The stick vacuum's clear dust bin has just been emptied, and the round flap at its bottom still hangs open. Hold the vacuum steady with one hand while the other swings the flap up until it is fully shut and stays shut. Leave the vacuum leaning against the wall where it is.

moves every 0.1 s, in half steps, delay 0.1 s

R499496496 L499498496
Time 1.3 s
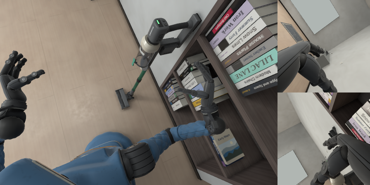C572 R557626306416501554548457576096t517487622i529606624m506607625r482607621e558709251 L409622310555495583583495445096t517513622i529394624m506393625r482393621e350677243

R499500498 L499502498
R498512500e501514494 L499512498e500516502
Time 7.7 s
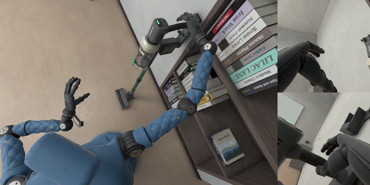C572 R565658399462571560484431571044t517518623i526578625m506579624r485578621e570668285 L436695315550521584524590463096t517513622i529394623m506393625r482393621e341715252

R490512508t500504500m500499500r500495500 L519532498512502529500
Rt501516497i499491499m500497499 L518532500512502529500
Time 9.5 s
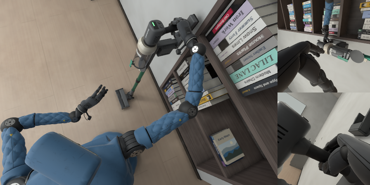C572 R552661396465572560481432571005t516533621i524553622m506555621r486563620e575674281 L453729321533524591431572506096t517513622i529394623m506393625r482393621e349704261

R415462458506498493500i499486494r500498500 L510526509514504530500e514496509
R414462455506498491500 L508528510514504528500e513508505
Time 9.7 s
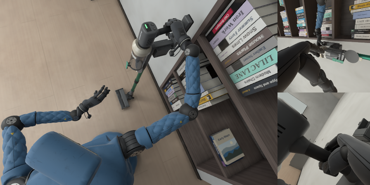C572 R543660393467572561479431569003t516533621i524552622m506553621r486562620e576677279 L454732323531523592423563511096t517513622i529394623m506393625r482393621e351703263

R414464455506500491500r500498500 L510528511514504528500e517504506
R416458454504500493500r500498500 L512526511514504530500e517504506
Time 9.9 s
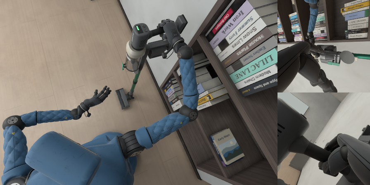C572 R534658389470572563477430568003t517533621i524552622m506553621r486561620e576678278 L455735325531521593417554515096t517513622i529394623m506393625r482393621e352703263

R417460452504498493500t504526490 L509524512514504530500e515508506
R414468453504498491500 L507524514514504528500
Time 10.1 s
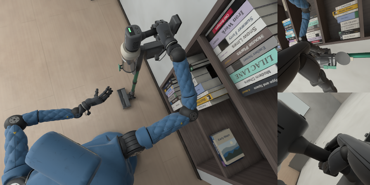C572 R525656385472571564475430567003t516533621i524552622m506553621r486559620e576677278 L457738327530520593412543519096t517513622i529394623m506393625r482393621e353704264

R414476457502498490500i499486494r500498500 L509524514514504528500
R415478458502498492500 L508524516514504530500e522496509
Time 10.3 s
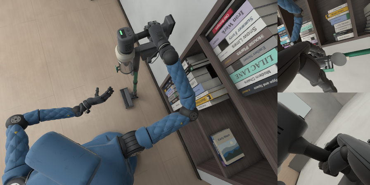C572 R516655381475571565472430565003t515533621i524552622m506553621r486559620e576675279 L458741329529518594408532522096t517513622i529394623m506393625r482393621e356703265

R415482458502500492500e487468513 L506522518514504530500e519504507
R415482458502500492500r500498500e484462517 L506522518514504528500e521502509
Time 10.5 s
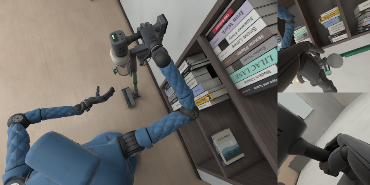C572 R507654377477571566470430565003t515533621i524553623m506553621r486558620e575672280 L458744331529516594405520525096t517513622i529394623m506393625r482393621e357703266

R415480459500498492500 L506522520514504528500e522502509
R423474461501500494500 L506518520514504528500e521504507
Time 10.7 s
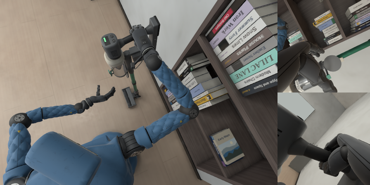C572 R495654373479571567467431564003t515533621i524553623m506553621r487556620e573668281 L459748334528514595404505528096t517513622i529394623m506393625r482393621e360703267

R431474463501500494500r500498500 L504516517512504526500
R444476468501500494500 L505514515510504521500
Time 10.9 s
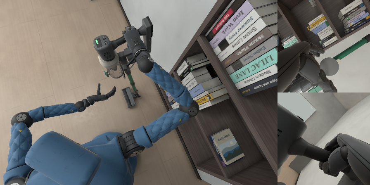C572 R490654370481571567466431563003t515533621i524553623m506553621r487556620e570662283 L460749336529513595404497529096t517513622i529394623m506393625r482393621e362703268

R457478473499500496500 L503510513508504516500
R472482481r500498499 L503506507506502512500
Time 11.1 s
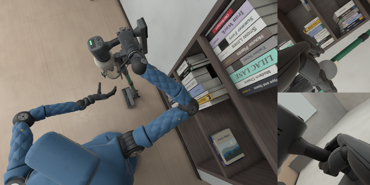C572 R485653368482571568464431563004t516533621i524553623m506553621r487555620e568659284 L460751338529511595405490531096t517513622i529394623m506393625r482393621e364702269

R483482486 L500500502503500507500e508504502
L500498498501500504500e502508499
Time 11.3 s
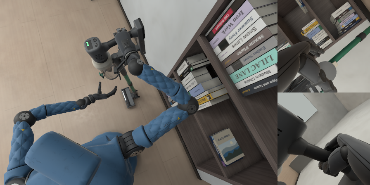C572 R483653368482572568464431563004t515533621i524553623m506553621r487554619e568657284 L460752339529511595406487531096t517513622i529394623m506393625r482393621e365701269

Le502508499
hold
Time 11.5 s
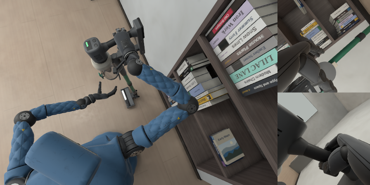C572 R483653367482571568464431563004t515533621i524553623m506553621r487554619e567657284 L460752339529512595406486531096t517513622i529394623m506393625r482393621e365702269

R498484491
hold
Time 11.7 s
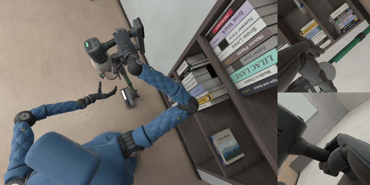C572 R483653368482571568464431563004t515533621i524553623m506553621r487554619e568657284 L460752339529512595406486531096t517513622i529394623m506393625r482393621e365702269

hold
hold
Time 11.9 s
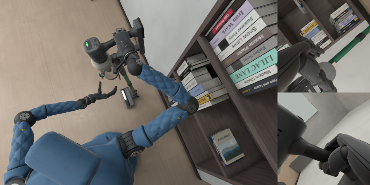C572 R483653367482571568464431563004t515533621i524553623m506553621r487553619e567657284 L460752339529512595406486531096t517513622i529394623m506393625r482393621e365702269

R498482491 L499494494
L500492492
hold
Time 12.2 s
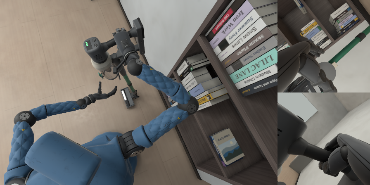C572 R483653368482571568464431563004t515533621i524553623m506553621r487553619e567657284 L460752339529512595406486531096t517513622i529394623m506393625r482393621e365701269

R500482490
hold
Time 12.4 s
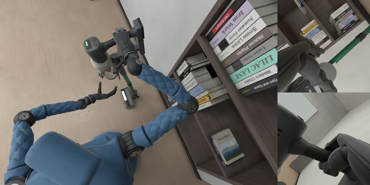C572 R483653368482571568464431563004t515533621i524553623m506553621r487553619e567657284 L460751339529512595406486531096t517513622i529394623m506393625r482393621e365701269

hold
R494480490 L499496496
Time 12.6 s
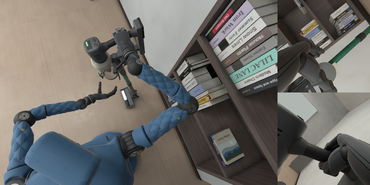C572 R483652367482571568464431563003t515533621i524553623m506553621r487554619e567657284 L460751339529512595406486531096t517513622i529394623m506393625r482393621e365701269

R490478489 L495496495500500498500
R486476489 L492496492
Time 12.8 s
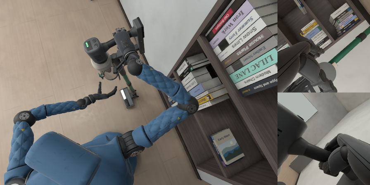C572 R482652367482571568464431563004t515533621i524553623m506553621r487554619e567656284 L460752339529512595406486531096t517513622i529394623m506393625r482393621e364702269

R482478488 L488496489502500499500
R480480489499500498500 L488498489502502499500
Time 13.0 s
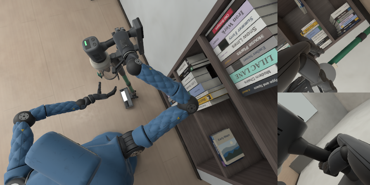C572 R481651367482571568464431563004t516533621i524553623m506553621r487553619e566654284 L459751338529511595406487531096t517513622i529394623m506393625r482393621e363702268

R478484489 L488498491501502496500
R478484489 L488498491
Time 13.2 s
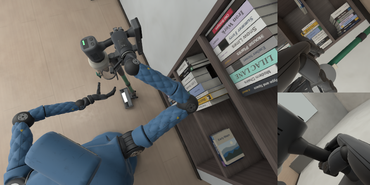C572 R478651367483572568464431563004t516533621i524553623m506553621r487553619e564653285 L458752337530510595406488531096t517513622i529394623m506393625r482393621e361704267

R478484487 L486496491502500499500
R480484487 L488496489502500499500
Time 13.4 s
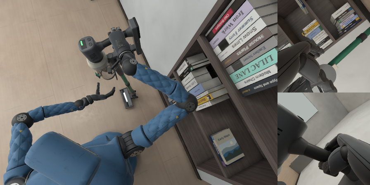C572 R477651366483572568464432563004t516533621i524553623m506553621r487553619e563651286 L457752337530510595406488531096t517513622i529394623m506393625r482393621e360704266

R478484487 L488498489
R478484489 L488496491501500496500
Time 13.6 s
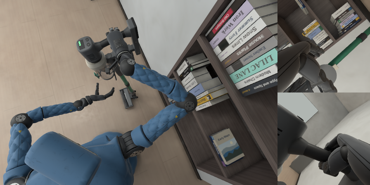C572 R475651366483572568464432563004t516533621i524553623m506553621r487553619e562650286 L455752336530509595406489531096t517513622i529394623m506393625r482393621e358705266

R478486489 L486496491e489508493
R480488489 L486498489502502499500e491504496
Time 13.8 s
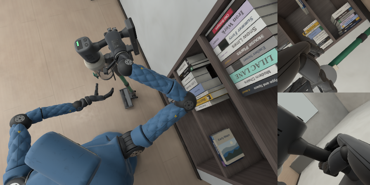C572 R472651366483572568464432563004t516533621i524553623m506553621r487553619e560648287 L454752336530509595405490531096t517513622i529394623m506393625r482393621e357706265

R480492487 L488498489502502499500
R480496487 L492496492
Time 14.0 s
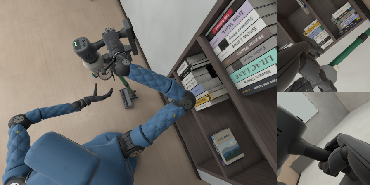C572 R470652365483572568464432563004t516533621i524553623m506553621r487553619e559647287 L453753335531508595406490532096t517513622i529394623m506393625r482393621e355706264

R482498490500498502500 L494494492500500498500
R486498491 L495496495
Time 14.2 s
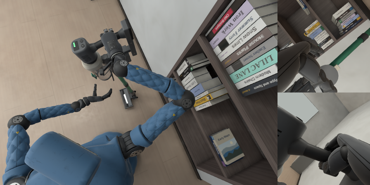C572 R468653365483572568464432563004t516533621i524553623m506553621r487553619e558647288 L452753334531508595406491532096t517513622i529394623m506393625r482393621e355706264

R490500489
R496498491 L499496496
